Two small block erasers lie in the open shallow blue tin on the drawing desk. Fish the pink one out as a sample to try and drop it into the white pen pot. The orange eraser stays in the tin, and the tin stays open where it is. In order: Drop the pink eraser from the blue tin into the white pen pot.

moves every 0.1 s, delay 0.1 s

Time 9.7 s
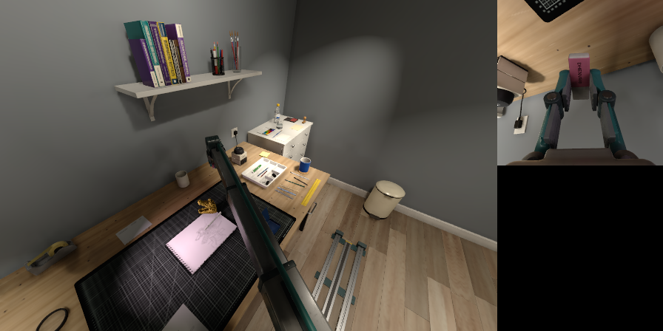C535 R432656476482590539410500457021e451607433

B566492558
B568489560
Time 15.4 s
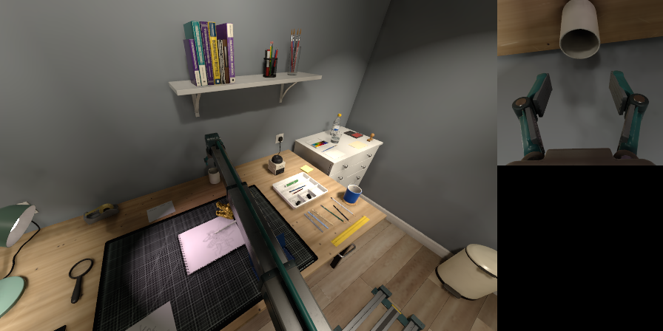C535 R439653474483590539408500460070e458603429

hold
hold
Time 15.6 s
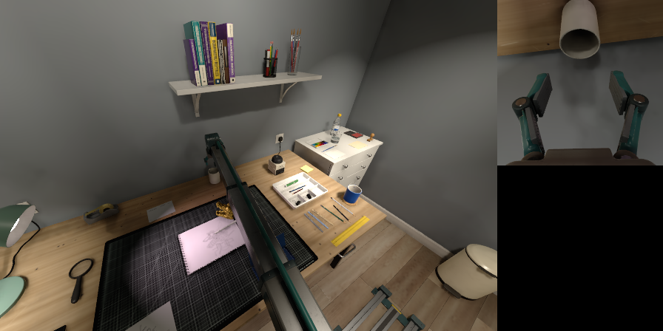C535 R439653474483590539408500460070e458603429

done
